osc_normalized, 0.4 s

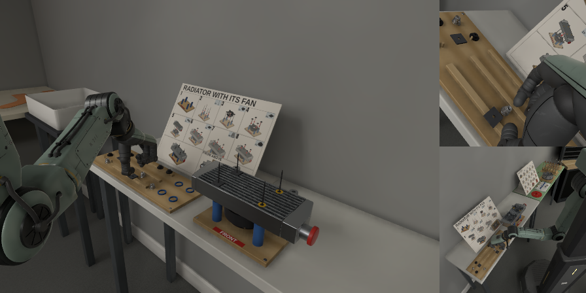R 95 509 34, 0 -1 -100, 30 95 0, 17, tips 23 31 128, 23 82 130, 8 53 90, -13 49 80. Base. Camera 384 -228 445, -5 92 -39, 100 7 4

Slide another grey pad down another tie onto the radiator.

[-0.084, 0.027, -0.037, -0.001, -0.011, 0.008, 0.71, 0.000, 0.000, 0.000, 0.000, 0.000, 0.000, 0.000, 0.000, 0.000, 0.000, 0.000, 0.000, 0.000, 0.000, 0.000]
